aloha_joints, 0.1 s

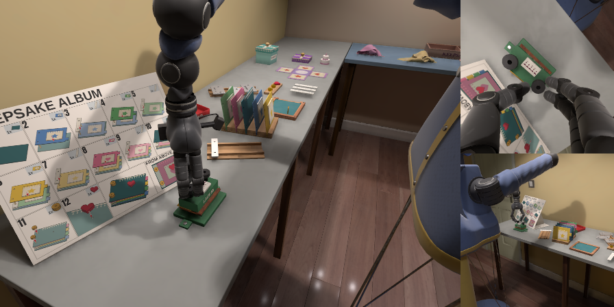R joints 109 7 -114 112 -64 10 63, 609 117 96, 0 -1 -100, -64 77 0, 27, tips 0 -25 176, 15 24 178, -15 24 178. Torso joints 661. Base. Camera 303 552 509, 36 -77 -54, -90 -43 1
[1.904, 0.123, -1.985, 1.951, -1.116, 0.176, 1.103, 0.18, 0.000, -0.025, 0.176, 0.015, 0.024, 0.178, -0.015, 0.024, 0.178, 0.661, 0.000, 0.000, 0.000]

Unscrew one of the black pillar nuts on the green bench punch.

[1.871, 0.138, -1.946, 1.953, -1.163, 0.152, 1.505, 0.18, 0.000, -0.025, 0.176, 0.015, 0.024, 0.178, -0.015, 0.023, 0.178, 0.661, 0.000, 0.000, 0.000]
